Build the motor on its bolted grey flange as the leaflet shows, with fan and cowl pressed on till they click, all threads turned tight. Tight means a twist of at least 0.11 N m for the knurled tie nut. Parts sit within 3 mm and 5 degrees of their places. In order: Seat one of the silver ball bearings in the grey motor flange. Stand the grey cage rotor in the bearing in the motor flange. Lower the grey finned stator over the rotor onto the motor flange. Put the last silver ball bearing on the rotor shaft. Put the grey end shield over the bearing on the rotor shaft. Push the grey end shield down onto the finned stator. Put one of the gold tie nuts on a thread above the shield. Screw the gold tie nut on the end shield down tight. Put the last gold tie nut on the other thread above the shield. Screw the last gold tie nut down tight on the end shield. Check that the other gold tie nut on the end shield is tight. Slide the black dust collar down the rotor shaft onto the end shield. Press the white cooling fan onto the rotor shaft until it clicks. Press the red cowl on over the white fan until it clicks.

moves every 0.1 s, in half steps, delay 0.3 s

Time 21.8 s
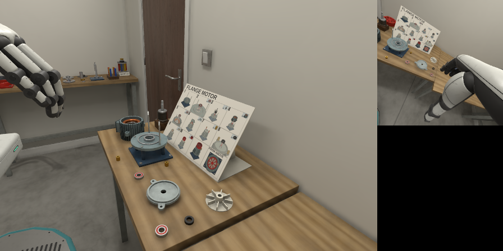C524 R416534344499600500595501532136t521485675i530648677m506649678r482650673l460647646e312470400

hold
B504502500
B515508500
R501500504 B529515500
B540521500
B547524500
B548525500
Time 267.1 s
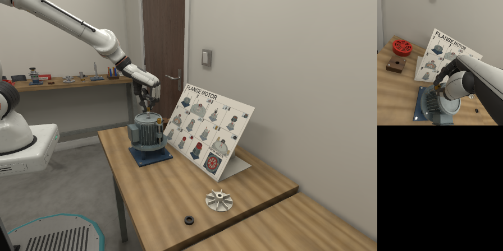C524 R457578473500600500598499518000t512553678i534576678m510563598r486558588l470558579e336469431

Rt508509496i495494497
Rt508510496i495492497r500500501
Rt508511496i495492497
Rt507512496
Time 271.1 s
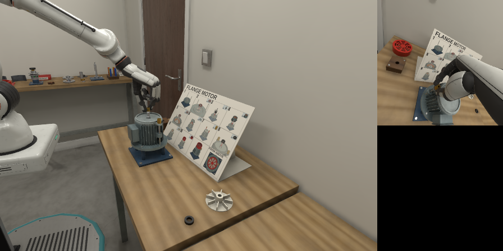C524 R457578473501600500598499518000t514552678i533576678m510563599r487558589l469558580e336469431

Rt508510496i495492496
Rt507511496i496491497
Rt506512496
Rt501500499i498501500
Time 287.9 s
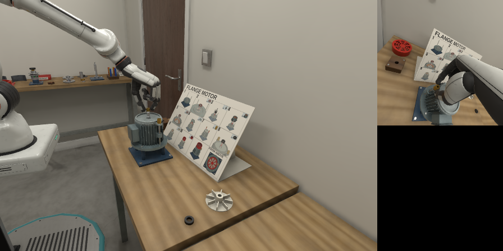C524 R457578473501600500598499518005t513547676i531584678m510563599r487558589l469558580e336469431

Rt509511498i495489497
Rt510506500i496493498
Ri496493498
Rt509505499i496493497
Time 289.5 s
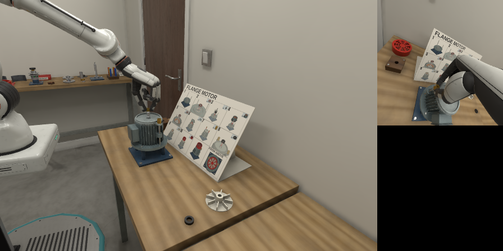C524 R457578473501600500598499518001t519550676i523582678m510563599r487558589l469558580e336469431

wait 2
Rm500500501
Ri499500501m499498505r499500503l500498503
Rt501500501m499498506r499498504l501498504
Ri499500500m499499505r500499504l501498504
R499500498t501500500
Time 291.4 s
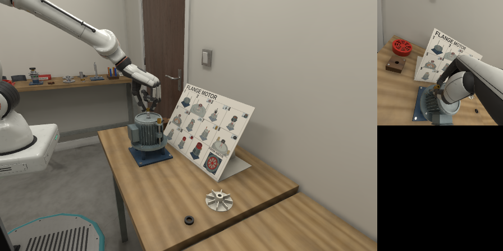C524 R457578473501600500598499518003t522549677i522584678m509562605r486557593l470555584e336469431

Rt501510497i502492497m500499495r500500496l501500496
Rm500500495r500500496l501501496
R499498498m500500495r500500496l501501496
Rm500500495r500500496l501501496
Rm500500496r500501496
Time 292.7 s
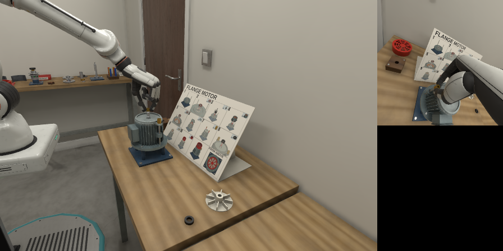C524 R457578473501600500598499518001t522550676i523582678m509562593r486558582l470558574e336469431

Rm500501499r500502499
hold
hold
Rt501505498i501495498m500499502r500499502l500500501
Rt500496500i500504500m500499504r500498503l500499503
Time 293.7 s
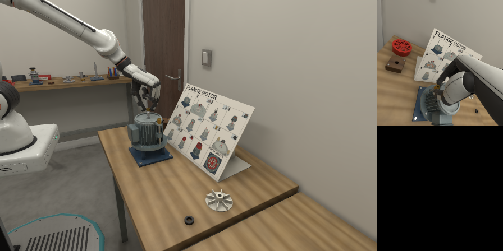C524 R457578473501600500598499518007t521546676i525586678m509563593r486559583l469558575e336469431

Rt496509499i501492499m500500502r500499502
Rt502512498i496490498
Rt505514497i494489497l500500501
Rt506510498i496494498m500500501r500500501
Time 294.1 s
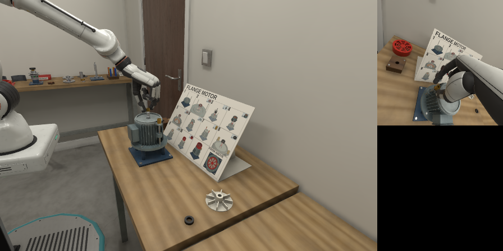C524 R457578473501600500598499518001t512549677i537581678m509563596r486559586l469558577e336469431

hold
Rt507508498i497495498m500500501
Rt508509497i496495498l501500501
Rt508509496i494494497r500500501
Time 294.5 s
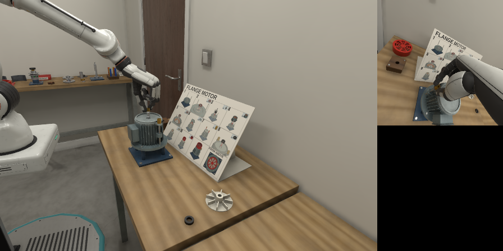C524 R457578473501600500598499518000t513553677i534576677m509563598r486558588l469558579e336469431

Rt508510496i494494497m500500501
Rt508511496i495492497
Rt507512496i496491497
Rt506512496
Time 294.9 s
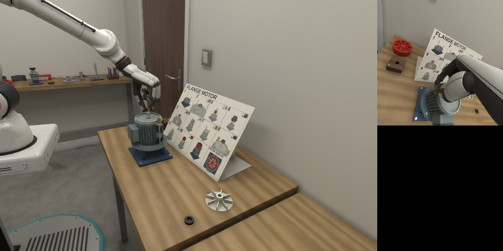C524 R457578473501600500598499518000t518551677i529579678m509563599r486558589l470557580e336469431

Rt501499499i498502500
Rt499496499i499505499
Rt498496499i500506499
Rt494498500i504504500
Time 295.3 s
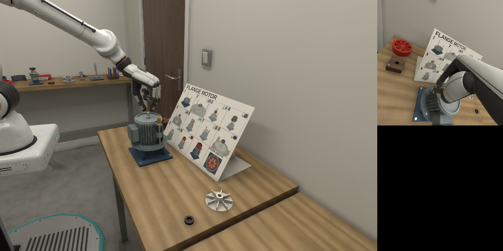C524 R457578473501600500598499518001t525550677i523581678m509563599r486558589l470557580e336469431

Rt488501500i509500501
Rt485506500i513495500
Rt487508500i512492500
Rt494509499i505492499
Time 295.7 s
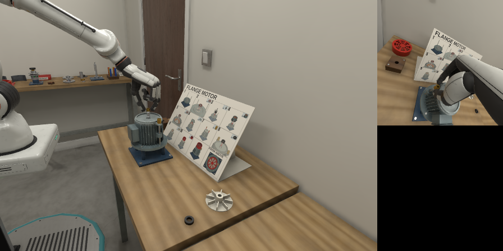C524 R457578473501600500598499518008t521546676i525587678m509563599r486558589l470557580e336469431

Rt499511498i498491498
Rt504514497i494489497
Rt506510498i495493498
hold
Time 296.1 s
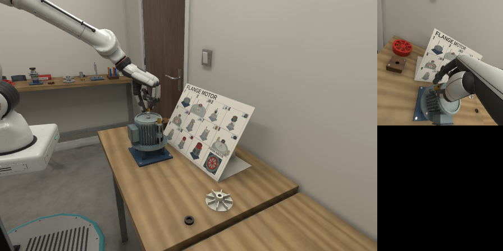C524 R456578473501600500598499518000t511550678i538578678m509563599r486558589l470557580e336469431

Rt506508498i497495498
Rt507508497i496495497
Rt508509496i495495497
Rt509509496i495494497
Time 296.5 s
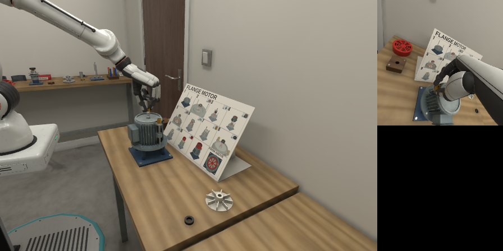C524 R457578473501600500598499518000t513553677i534576677m509563599r486558589l470557580e336469431

Rt509510496i495493497
Rt507511496i495492497
Rt506512496
Rt501500499i497501500
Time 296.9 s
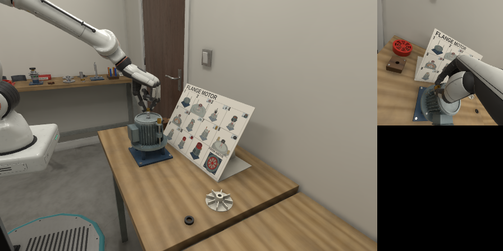C524 R457578473501600500598499518000t519550677i529580678m509563599r486558589l470557580e336469431

Rt500498499i499504500
Rt499496500i499505500
Rt497497500i502504500
Rt491499500i507501500
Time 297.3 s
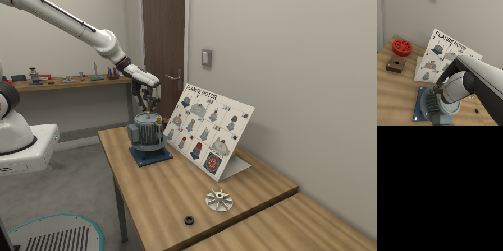C524 R457578473501600500598499518002t524549676i523582678m509563599r486558589l470557580e336469431

Rt486504500i513497500
Rt485507500i513493500
Rt492508500i508493500
Rt497510499i500492499
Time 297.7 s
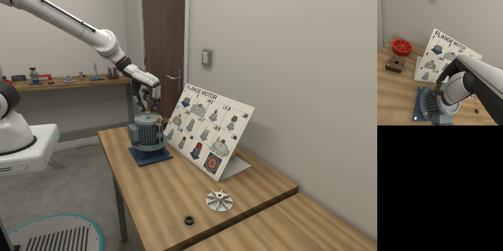C524 R457578473501600500598499518007t518546676i528586678m509563599r486558589l470557580e336469431

Rt502513497i495490497
Rt505514497i494489497
Rt505509498i496494498
Rt506508498
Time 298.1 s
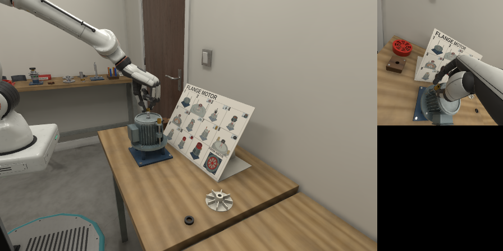C524 R456578473501600500598499517000t512551678i537577677m509563599r486558589l470557580e336469431

Rt507508497i496495497
Rt508509497i496495497
Rt508509496i494494497
Rt508510496i494493497
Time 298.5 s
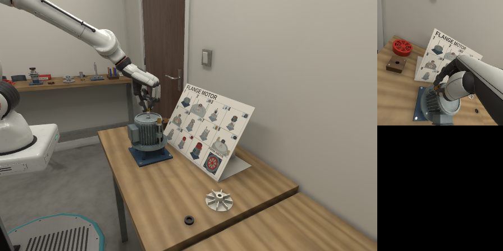C524 R457578473501600500598499518000t514553677i534576678m509563599r486558589l470557580e336469431

Rt508511496i495492497
Rt507512496i497491497
hold
Rt499499499i498503500
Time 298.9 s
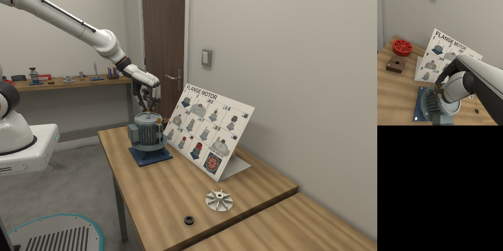C524 R457578473501600500598499518001t520550677i526580678m509563599r486558589l470557580e336469431

Rt498495499i498505500
Rt497496500i500505500
Rt493498500i505503500
Rt488502500i511499500
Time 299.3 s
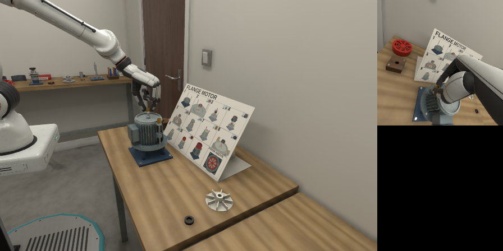C524 R457578473501600500598499518002t525549676i523583678m509563599r486558589l470557580e336469431

Rt485506500i513494500
Rt489508500i510492500
Rt495509499i503492499
Rt500512498i497491498
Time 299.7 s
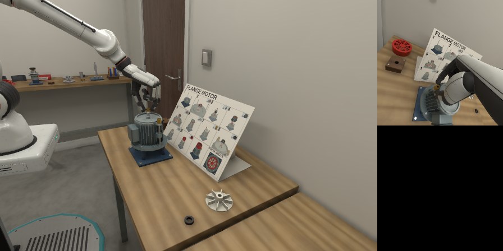C524 R457578473501600500598499518006t515547676i531585678m509563599r486558589l470557580e336469431

Rt505514497i495490497
Rt506510498i496493498
Ri497495498
Rt506508498i496495498
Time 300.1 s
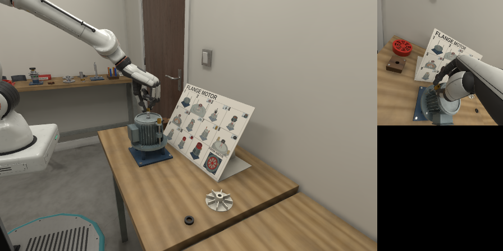C524 R456578473501600500598499517000t512552677i536576677m509563599r486558589l470557580e336469431

Rt507508497i495495497
Rt508509496i495494497
Rt509509496i495493497
Rt509510496i495492497
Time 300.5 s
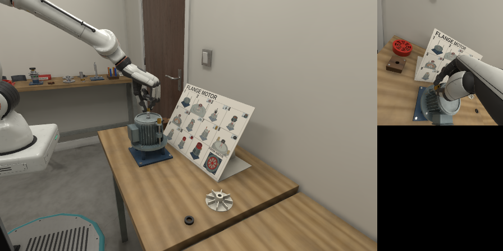C524 R457578473501600500598499518000t514553677i533577678m509563599r486558589l470557580e336469431

Rt507511496i495492497
Rt505512496
Rt501500499i498502500
Rt500497499i499505500
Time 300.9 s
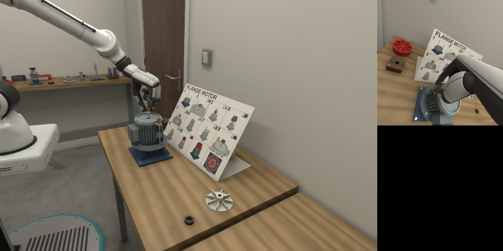C524 R457578473501600500598499518001t522550677i526581678m509563599r486558589l470557580e336469431

Rt499496500i499505500
Rt496497500i503504500
Rt490500500i509500500
Rt485505500i513496500
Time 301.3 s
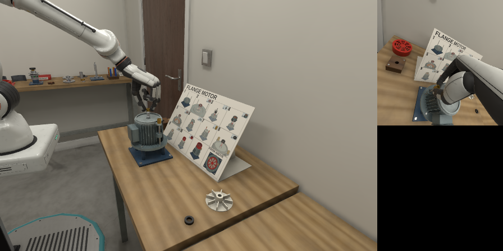C524 R457578473501600500598499518004t524548676i523584678m509563599r486558589l470557580e336469431

Rt486508500i512493500
Rt493508499i506493499
Rt498511498i499491498
Rt503514497i495489497
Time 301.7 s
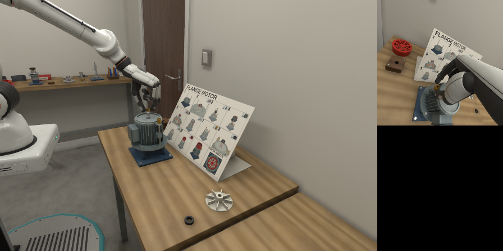C524 R457578473501600500598499518004t513548677i534584678m509563599r486558589l470557580e336469431

Rt505514497i495490497
Rt505509498i496494498
Rt506508498i496495498
Rt507508498i496495498
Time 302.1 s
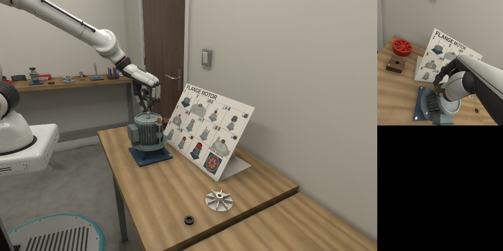C524 R456578473500600500598499518000t513553677i535575677m509563599r486558589l470557580e336469431

Rt508508497i495495497
Rt509509496i495494497
Rt509510496i495493497
Ri495492497
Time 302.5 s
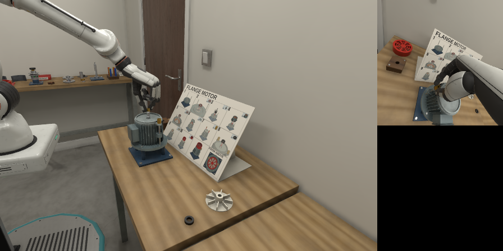C524 R457578473501600500598499518000t514552677i533577678m509563599r486558589l470557580e336469431

Rt506512496
Rt505512496
Rt500498499i498503500
Rt499495499i499506500
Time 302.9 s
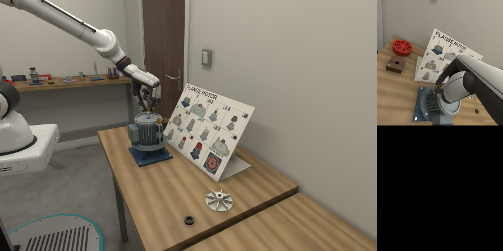C524 R457578473501600500598499518001t522550677i525581678m509563599r486558589l470557580e336469431

Rt497496499i501505500
Rt491498500i506502500
Rt486503500i511498500
Rt485507500i513494500
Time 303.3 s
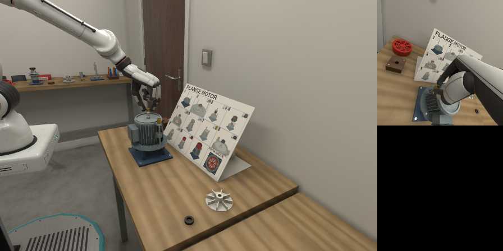C524 R457578473501600500598499518005t524547676i523585678m509563599r486558589l470557580e336469431

Rt490509500i509493500
Rt496510499i502492499
Rt502513498i497490498
Rt505514497i495489497
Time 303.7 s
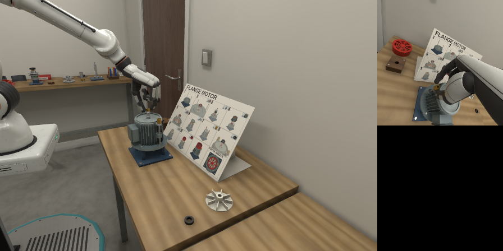C524 R457578473501600500598499518003t512548677i536582678m509563599r486558589l470557580e336469431

Rt506509498i496494498
Ri496495498
Rt506508497i496495497
Rt507508497i495495497
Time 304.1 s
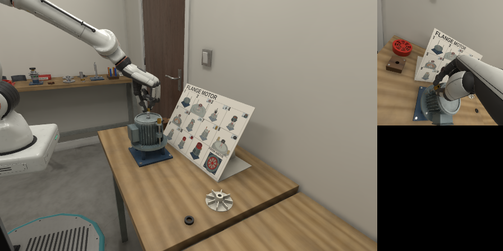C524 R457578473501600500598499518000t513553677i535575677m509563599r486558589l470557580e336469431

Rt508509497i495494497
Rt509509496i495493497
Rt509510496i495492497
Rt508511496i496491497
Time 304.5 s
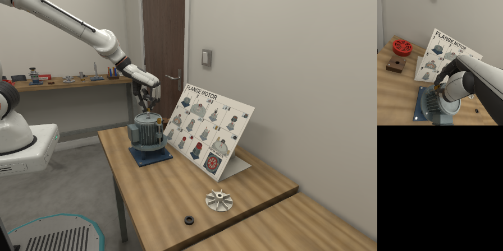C524 R457578473501600500598499518000t515552677i532578677m509563599r486558589l470557580e336469431

Ri497491497
Rt500500499i497502500
Rt499496500i498505500
Ri500505500
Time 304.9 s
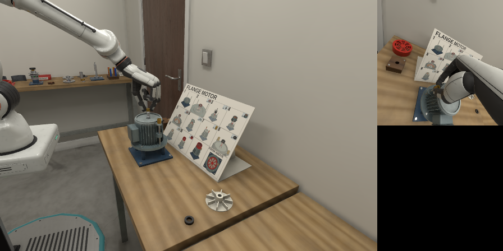C524 R457578473501600500598499518001t523550677i524581678m509563599r486558589l470557580e336469431

Rt495497500i504504500
Rt489501500i510500500
Rt485505500i513495500
Rt487508500i512493500
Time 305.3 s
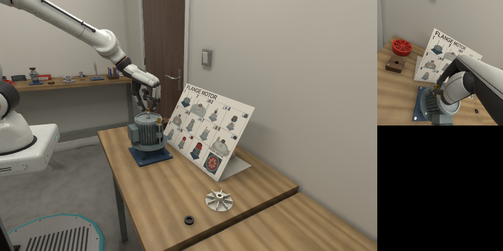C524 R457578473501600500598499518006t523546676i523585678m509563600r486558589l470557580e336469431

Rt494509499i505492499
Rt500512498i498491498
Rt504514497i494489497
Rt506510498i495493498
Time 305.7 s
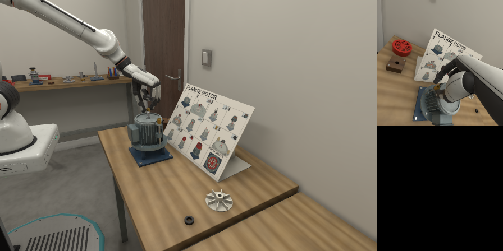C524 R457578473501600500598499518003t512548678i536582678m509563599r486558589l470557580e336469431

hold
Rt506508498i496495498
Rt507508497
Rt508509496i495495497
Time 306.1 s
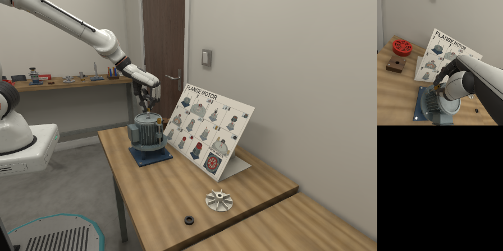C524 R457578473501600500598499518000t513553677i534576677m509563599r486558589l470557580e336469431

Rt509509496i495494497
Rt509510496i495493497
Rt508511496i496492497
Ri497491497
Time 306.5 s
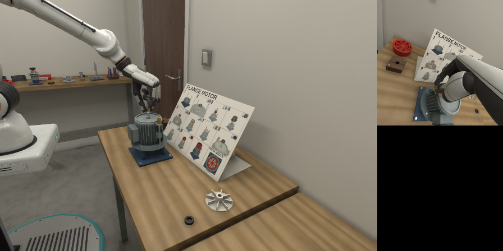C524 R457578473501600500598499518000t517551677i530579678m509563599r486558589l470557580e336469431

Rt502500499i496502500
Rt500498499i497504500
Rt499496500i498506500
Rt497497500i502504500
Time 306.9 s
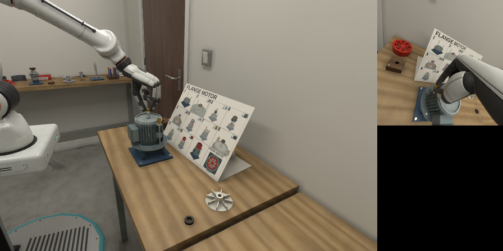C524 R457578473501600500598499518001t524550677i524581678m509563599r486558589l470557580e336469431

Rt492499500i508501500
Rt486504500i513497500
Rt485507500i513493500
Rt491508500i507492500
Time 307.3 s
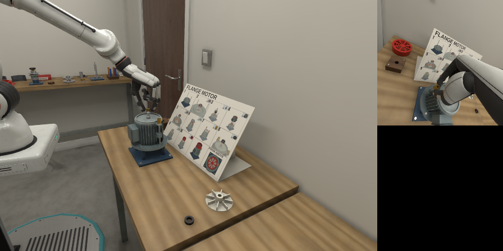C524 R457578473501600500598499518007t523546676i522586678m509563600r486558589l470557580e336469431

Rt498510499i501491499
Rt503513497i495490497
Rt506514497i494490497
Rt508507499i496494498
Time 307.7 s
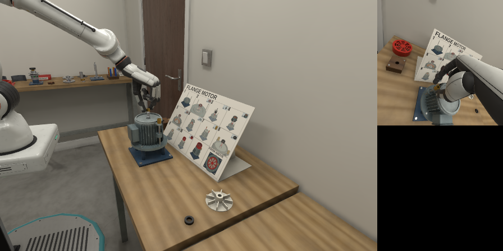C524 R457578473501600500598499518001t511549678i538580678m509563599r486558589l470557580e336469431

Ri497494498
Rt509507498i496495497
Rt510507497i495495497
Rt511507497i495494497
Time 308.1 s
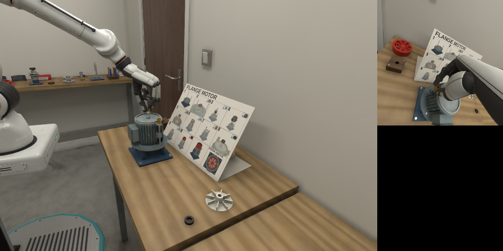C524 R457578473501600500598499518000t510555677i534576678m509563599r486558589l470557580e336469431

Rt511508497i495493497
Rt510510496i495492496
Rt510511496i496491496
hold
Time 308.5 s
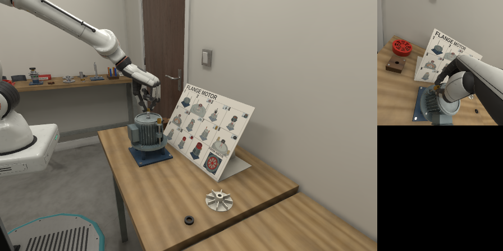C524 R457578473501600500598499518000t516551676i529580678m509563599r486558589l470557580e336469431

Rt503499500i498502500
Rt501496500i499505500
Rt499496500i500505500
Rt495498499i505503500
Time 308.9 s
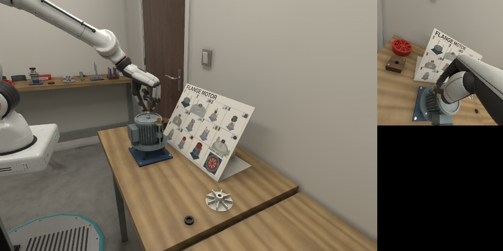C524 R457578473501600500598499518001t523550676i523582678m509563599r486558589l470557580e336469431

Rt488502499i511499500
Rt485506500i513494500
Rt489508500i510492500
Rt496509500i503492500
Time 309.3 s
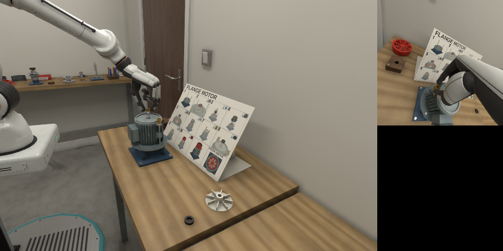C524 R457578473501600500598499518007t520546676i526586678m509563599r486558589l470557580e336469431

Rt504510499i497491498
Rt508511498i494489497
Rt509506499i495493498
Rt509505499
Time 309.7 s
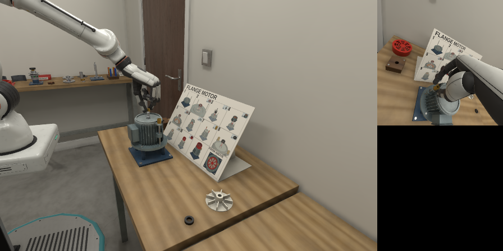C524 R457578473501600500598499518000t508554676i537578678m509563599r486558589l470557580e336469431

Rt510505499i497494497
Rt510506498i496494497
Rt511506498i495494497
Rt512507497i494493496
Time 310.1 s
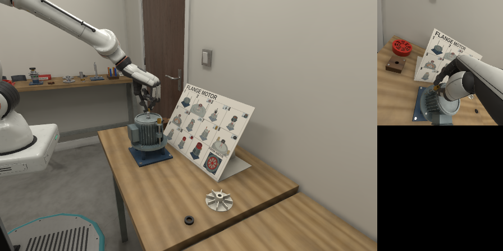C524 R457578473501600500598499518000t510555676i533577678m509563599r486558589l470557580e336469431

Rt513508497i495492496
Rt512509497i496491496
hold
Rt505499500i497501500
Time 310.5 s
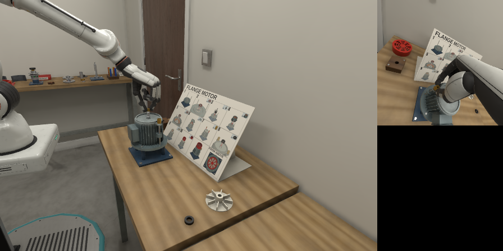C524 R457578473501600500598499518000t514553676i529580678m509563599r486558589l470557580e336469431

Rt503496500i498504500
Rt503495500i499505500
Rt498497500i503504500
Rt491500500i509501500
